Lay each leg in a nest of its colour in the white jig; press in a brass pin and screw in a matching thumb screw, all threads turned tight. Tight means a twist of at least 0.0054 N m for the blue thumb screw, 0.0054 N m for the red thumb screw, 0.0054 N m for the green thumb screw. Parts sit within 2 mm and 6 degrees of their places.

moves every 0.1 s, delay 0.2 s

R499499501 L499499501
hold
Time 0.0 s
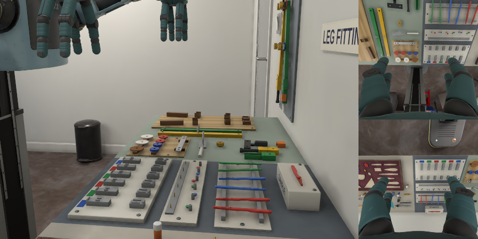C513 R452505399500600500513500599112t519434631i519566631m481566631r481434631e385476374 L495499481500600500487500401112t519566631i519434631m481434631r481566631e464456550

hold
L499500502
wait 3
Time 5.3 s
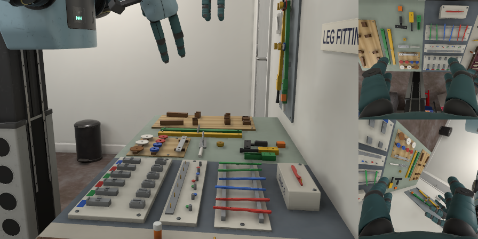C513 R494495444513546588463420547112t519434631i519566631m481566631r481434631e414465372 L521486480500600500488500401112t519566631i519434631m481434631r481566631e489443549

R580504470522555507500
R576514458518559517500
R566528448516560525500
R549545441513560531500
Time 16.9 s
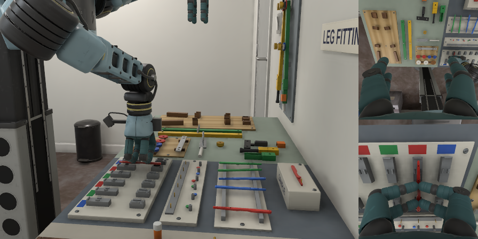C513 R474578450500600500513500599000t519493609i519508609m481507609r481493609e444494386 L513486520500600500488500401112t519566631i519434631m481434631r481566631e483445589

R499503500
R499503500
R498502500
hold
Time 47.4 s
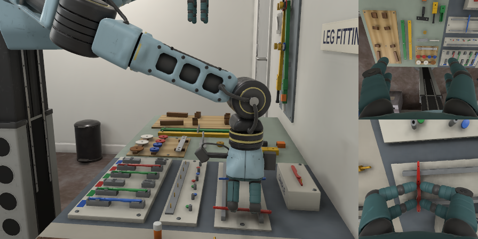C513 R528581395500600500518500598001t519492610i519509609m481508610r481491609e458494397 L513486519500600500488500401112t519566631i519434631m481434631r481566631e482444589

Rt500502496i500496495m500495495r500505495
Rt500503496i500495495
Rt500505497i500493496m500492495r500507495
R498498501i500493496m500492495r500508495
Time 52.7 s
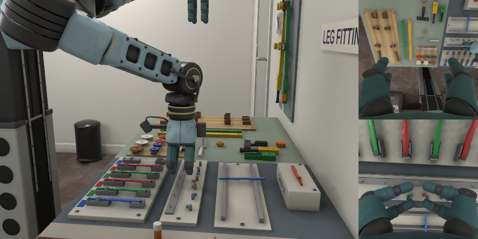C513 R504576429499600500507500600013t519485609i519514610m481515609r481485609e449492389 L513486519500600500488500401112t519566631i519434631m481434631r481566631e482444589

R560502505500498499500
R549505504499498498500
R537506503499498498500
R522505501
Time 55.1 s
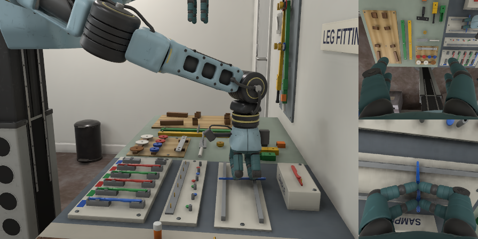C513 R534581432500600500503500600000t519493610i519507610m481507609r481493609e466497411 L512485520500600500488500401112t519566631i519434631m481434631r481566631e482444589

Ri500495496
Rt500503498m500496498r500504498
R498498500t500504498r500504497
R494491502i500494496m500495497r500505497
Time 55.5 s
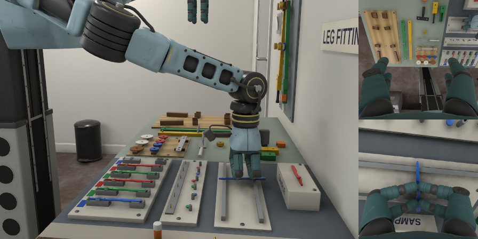C513 R534581432500600500503500600000t519492609i519507609m481507608r481492608e466497411 L513486520500600500488500401112t519566631i519434631m481434631r481566631e482444589

R488484506t500505497i500493495r500506496e496491485
R473482514500501500500m500494496e489490474
R457484522500502500500i500492494m500493495r500507495e483492469
R444489529500503501500e479496470
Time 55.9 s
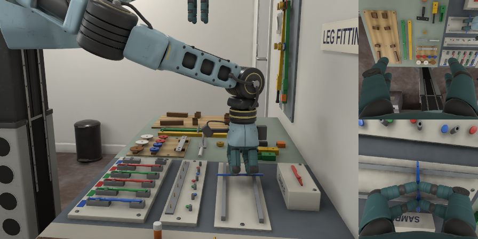C513 R531578434500600499503501600000t519493609i519507609m481507609r481492609e464495406 L513486520500600500488500401112t519566631i519434631m481434631r481566631e482444589

R438492532501503501500t500506496i500491493m500492494r500508494e478498474
R436495534501503501500
R435497535501504501500t500507495i500490492m500491493r500509494
R435499535500504501500
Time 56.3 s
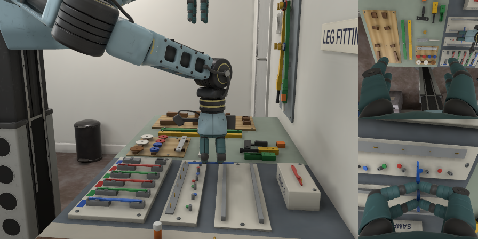C513 R512574443501600499506500600000t519493609i519507609m481507609r481492609e457494396 L512485520500600500488500401112t519566631i519434631m481434631r481566631e482444589

R435500534500504501500
R436502534501503501500
R439505532501503501500
R449508527
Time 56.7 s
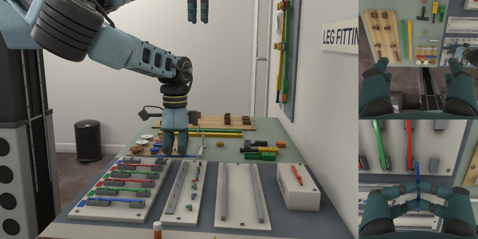C513 R490574455501600499511501599000t519493609i519507609m481507609r481493609e451496393 L513486520500600500488500401112t519566631i519434631m481434631r481566631e482444589

R462511520500502501500e498511505
R477509512e501506504
R489505506
hold
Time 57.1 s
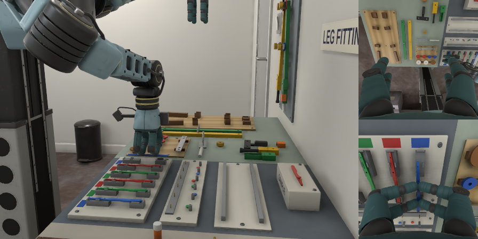C513 R476578462500600500513501599000t519493609i519507609m481507609r481493609e450500394 L512486520500600500488500401112t519566631i519434631m481434631r481566631e482444589

hold
hold
R499501500
R499502500
R499503500
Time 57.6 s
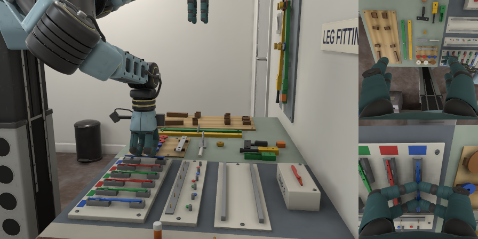C513 R475578462499600500513500599000t519493609i519507609m481507609r481493609e450501394 L513486520500600500488500401112t519566631i519434631m481434631r481566631e482444589

R499503500501500499500
R498503500
R498502500
R497501500500500500500
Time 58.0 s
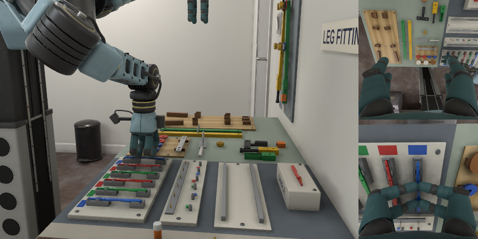C513 R475579462500600500513500599000t519493609i519507609m481507609r481493609e449501394 L513486520500600500488500401112t519566631i519434631m481434631r481566631e482444589

Rt500505496i500492493m500493495r500507495
Rt500502499i500497498m500498499r500502499
Rt500499500i500501500m500501500r500499500
R498500500t500496500i500504500m500504500r500496500
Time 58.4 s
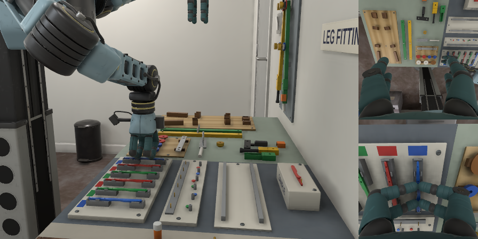C513 R475580462500600500513500599000t519493609i519507609m481507609r481492609e449501394 L513486520500600500488500401112t519566631i519434631m481434631r481566631e482444589

Rt500494500i500506500m500506500r500494500
Rt500494500i500506500m500506500
hold
Rr500498500
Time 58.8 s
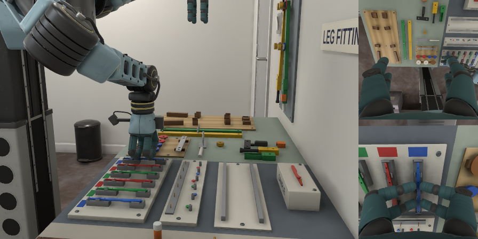C513 R474580462500600500513500599008t519487609i519512609m481512609r481488609e449501394 L512485520500600500488500401112t519566631i519434631m481434631r481566631e482444589

hold
hold
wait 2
R501488500
R503477500
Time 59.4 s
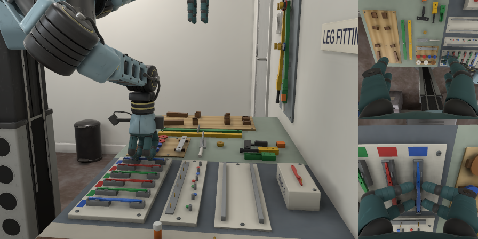C513 R474580462500600500513500599012t519486609i519514609m481514609r481486609e449501394 L513486520500600500488500401112t519566631i519434631m481434631r481566631e482444589

R505468499
R506467499
R504476500
R502487500
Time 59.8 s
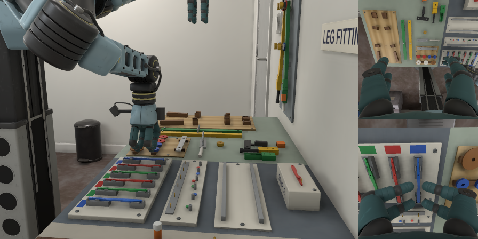C513 R476571462500600500513500599012t519486609i519514609m481514609r481486609e450498392 L513486520500600500488500401112t519566631i519434631m481434631r481566631e482444589

hold
hold
hold
hold
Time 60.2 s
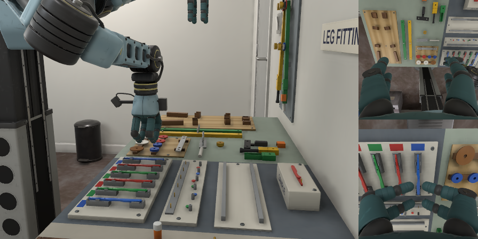C513 R477568462500600500513500599012t519486609i519514609m481514609r481486609e450497392 L513486520500600500488500401112t519566631i519434631m481434631r481566631e482444589

Rt500495508i500506508m500506508r500494508
Rt500480519i500521519m500521519r500479519
Rt500462522i500540522m500540522r500460522
Rt500456513i500542515m500542515r500458515
Rt500468504i500535505m500535505r500465505
Rt500483499
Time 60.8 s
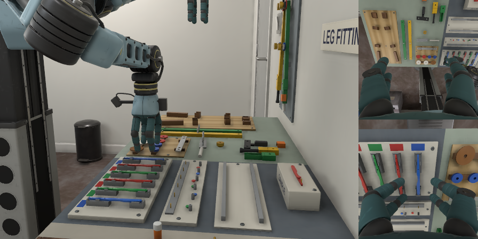C513 R477568462500600500513500599079t519451632i519546632m481546631r481454631e450497392 L513486520500600500488500401112t519566631i519434631m481434631r481566631e482444589

Rm500509499
hold
Rt500506500i500494500m500493500r500507500
R500500500500498500500t500512500i500488500m500487500r500513500
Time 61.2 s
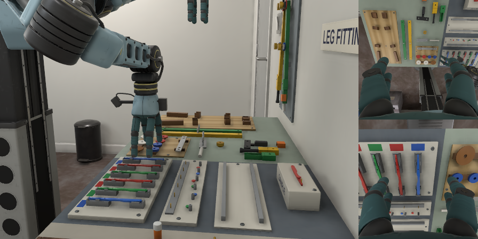C513 R477568462500600500513500599112t519434631i519566631m481566631r481434631e450497392 L513486520500600500488500401112t519566631i519434631m481434631r481566631e482444589

R502500499500495500500t500512500i500488500
R503500498500491500500t500511500i500489500m500489500r500512500
R504499497500488500500t500511500i500489500m500488500r500512500
R506499497500485500500t500511500i500489500m500488500r500512500
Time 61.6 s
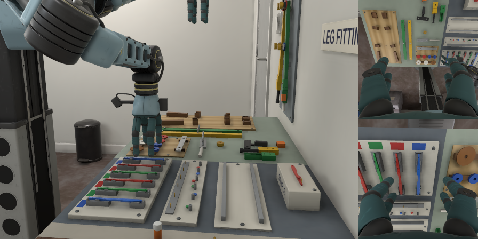C513 R478568462500600500506500600087t519448631i519552631m481552631r481449631e450496392 L513486520500600500488500401112t519566631i519434631m481434631r481566631e482444589

R507500496500482500500t500511500i500489500m500488500r500512500
R508500496500481500500t500511500i500489500m500488500r500512500
R508500496500480499500t500511500i500489500m500488500r500512500
R509500496500480499500t500512500i500489500m500488500r500512500
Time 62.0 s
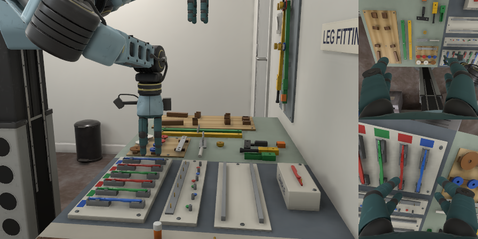C513 R480568460499600500489500599065t519460631i519541631m481540631r481461631e451495392 L513486520500600500488500401112t519566631i519434631m481434631r481566631e482444589

R509500495500480499500t500512500i500488500m500488500r500512500
R509500495500480500500t500512500i500488500m500488500r500512500
R509500496500480500500t500513500i500487500m500488500r500512500
R509501496500480500500t500513500i500487500m500487500r500513500
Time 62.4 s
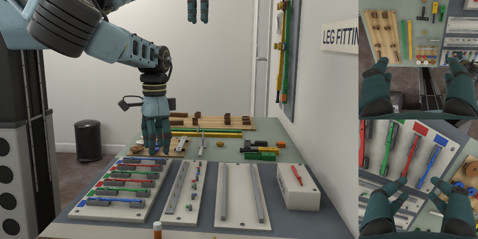C513 R483568459500600500465500594037t519475632i519528632m481526631r481474631e452493392 L513486520500600500488500401112t519566631i519434631m481434631r481566631e482444589

R510501496499480500500t500506500i500487500m500492500r500508500
R509501496499480500500t500505500i500494500m500494500r500506500
R510501496500480500500t500502499i500498499m500498499r500502499e506493502
R510500496500480499500t500504499i500497499m500496499r500504499
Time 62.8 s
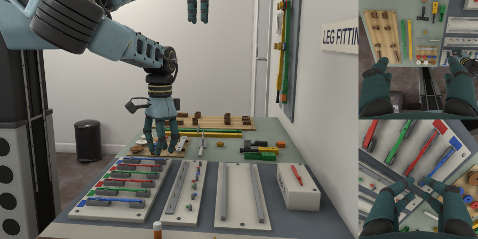C513 R487569457499600500444500583013t519486632i519515632m481515631r481485631e453492392 L513486520500600500488500401112t519566631i519434631m481434631r481566631e482444589

R510501496500480499500t500501500m500498500r500502500
R510501497500480500500
R511501497500480500500i500499500
R511501497500480500500
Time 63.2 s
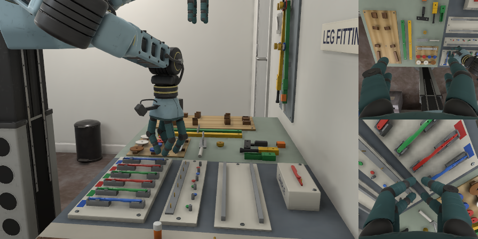C513 R490569456500600500426500567008t519488631i519512631m481512631r481488631e455490393 L513486520500600500488500401112t519566631i519434631m481434631r481566631e482444589

R511501497500480500500
R511501497500480499500
R511502497500480499500
R510502497500480499500
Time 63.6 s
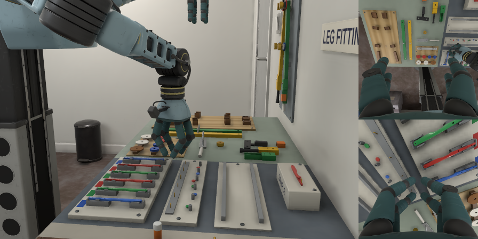C513 R495570455500600500411500545008t519488631i519512631m481512631r481488631e456489394 L513486520500600500488500401112t519566631i519434631m481434631r481566631e482444589

R510502498500480500500
R510502498500482500500
R509502499500484500500
R507501499500488500500
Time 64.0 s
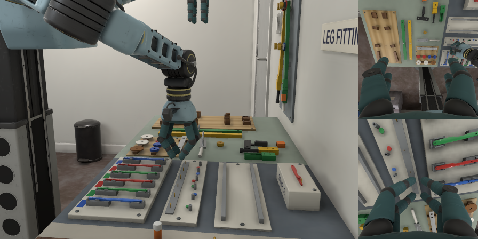C513 R498571454500600500404500526008t519488631i519512631m481512631r481488631e458489395 L513486520500600500488500401112t519566631i519434631m481434631r481566631e482444589

R504501499500491499500
R502503499500494499500
R500506500
R499509500500499500500
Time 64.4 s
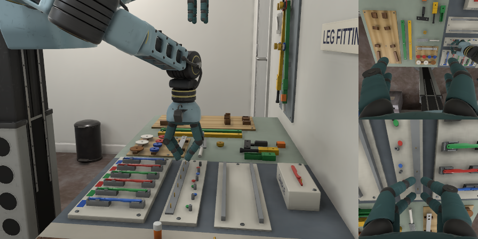C513 R501571454500600500401500514008t519488631i519512631m481512631r481488631e459489396 L513486520500600500488500401112t519566631i519434631m481434631r481566631e482444589

R499510500
R499510500
R499509501
R499506500
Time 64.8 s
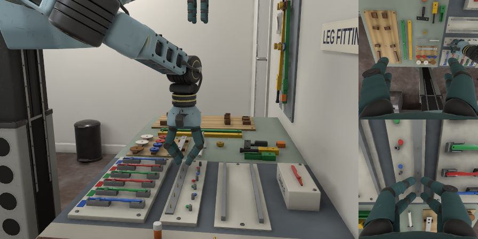C513 R501575454500600500401500513008t519488631i519512631m481512631r481488631e459490397 L513486520500600500488500401112t519566631i519434631m481434631r481566631e482444589

R499503500
hold
hold
hold
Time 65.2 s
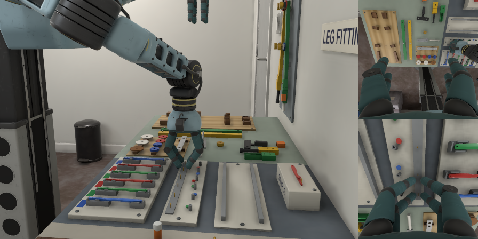C513 R501576454500600500401500513008t519488631i519512631m481512631r481488631e459491397 L513486520500600500488500401112t519566631i519434631m481434631r481566631e482444589

R500500501
R500502501
hold
hold
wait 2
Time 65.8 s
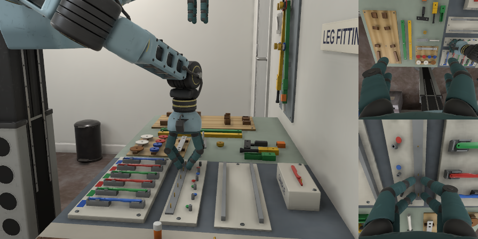C513 R501577454500600500401500513008t519488631i519512631m481512631r481488631e459491398 L513486520500600500488500401112t519566631i519434631m481434631r481566631e482444589

hold
Rt500506500i500496500m500495500r500505500
hold
Rt500506500i500496500m500495500r500505500
Rt500504500i500495500m500495500r500505500
Rt500501500
Rt500503498i500498499m500496498r500503498
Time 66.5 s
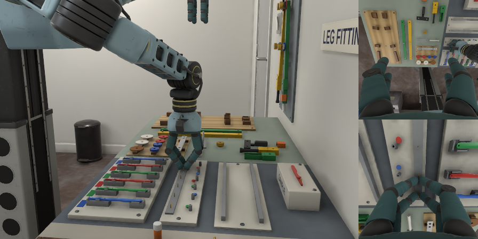C513 R501577454500600500401500513000t519493632i519509631m481508631r481492631e459491398 L513486520500600500488500401112t519566631i519434631m481434631r481566631e482444589

Rt500504498i500498498r500504498
Ri500498498
Rm500496498
hold
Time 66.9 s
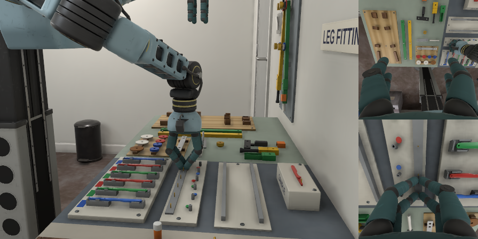C513 R501577454500600500401500513000t519493632i519508631m481508632r481493631e459491398 L513486520500600500488500401112t519566631i519434631m481434631r481566631e482444589

hold
R499499501
R499497501e503495502 L499497500
R499495501 L499495500
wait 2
L498499501
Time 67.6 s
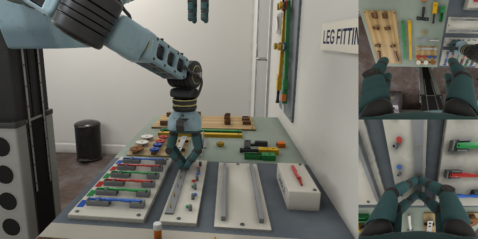C513 R501576454500600500401500513000t519495631i519508630m481508631r481493631e460490398 L513485519500600500488500401112t519566631i519434631m481434631r481566631e482443588

hold
hold
R495492500500502500500
R488485501500504500500
R472482504500511500500
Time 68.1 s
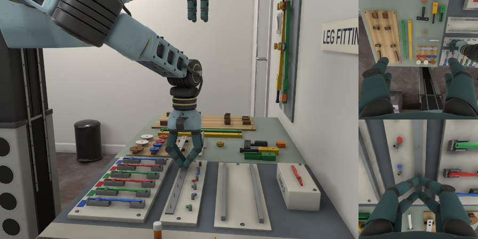C513 R501576454500600500401500513000t519495631i519508630m481508631r481493631e459490397 L513484520500600500488500401112t519566631i519434631m481434631r481566631e482443589

R455484507500517500500
R440489508500524500500
R433493509500527500500
R433498510500526501500
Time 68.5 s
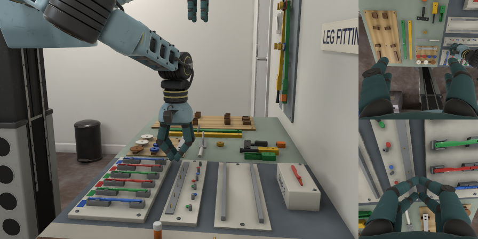C513 R491570456500600500404500527000t519495631i519508630m481508631r481493631e455489392 L513484520500600500488500401112t519566631i519434631m481434631r481566631e482443589

R439502509500524501500
R453506508500519501500
R467509505500513501500
R482507503500507501500
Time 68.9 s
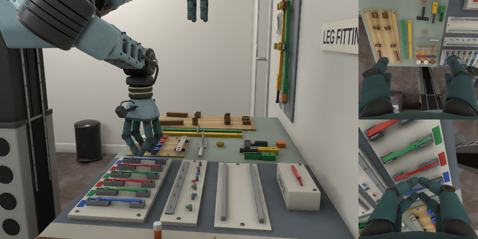C513 R469570458501600500416501554000t519495631i519508630m481508631r481493631e448492389 L512484520500600500488500401112t519566631i519434631m481434631r481566631e482443589

hold
hold
hold
hold
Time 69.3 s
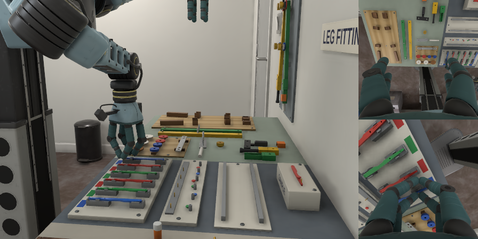C513 R463572459500600500421500561000t519495631i519508630m481508631r481493631e447494388 L513484520500600500488500401112t519566631i519434631m481434631r481566631e482443589

R498501501
R498502501
R498503501
R498503500
R498502501
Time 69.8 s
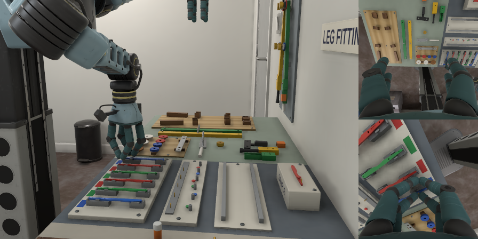C513 R463573459500600500421500561000t519495631i519508630m481508631r481493631e447494389 L512484520500600500488500401112t519566631i519434631m481434631r481566631e482443589

R498501501
R498500501
R497500501
hold
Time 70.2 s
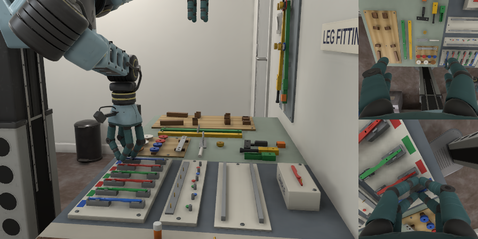C513 R463573460500600500421500561000t519495631i519508630m481508631r481493631e447495389 L512484520500600500488500401112t519566631i519434631m481434631r481566631e482443589

R497500502
hold
R498500502500499500500
R499500500500493500500e503496501
